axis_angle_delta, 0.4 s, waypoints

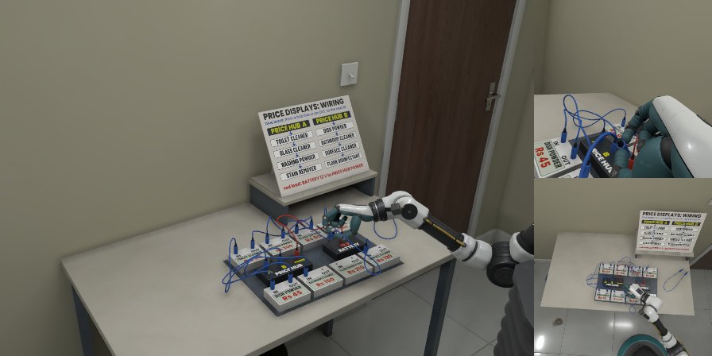R 618 -204 143, 50 46 -74, 85 -11 51, 2, tips 18 34 106, 18 57 108, 6 45 63, -10 43 56, -22 42 51. Base. Camera 465 1041 899, 24 -87 -42, -96 -27 2

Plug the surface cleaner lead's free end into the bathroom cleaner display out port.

position: 1.3 0.6 -3.4; rotation: 0.72 0.69 0.05 17.2; gripper: 0.0; thumb: 0.0 0.5 -0.2; index: 0.1 -0.6 -0.3; middle: 0.0 0.0 0.0; ring: 0.0 -0.1 0.0; little: 0.1 -0.1 0.0
base: 0.0 0.0 0.0
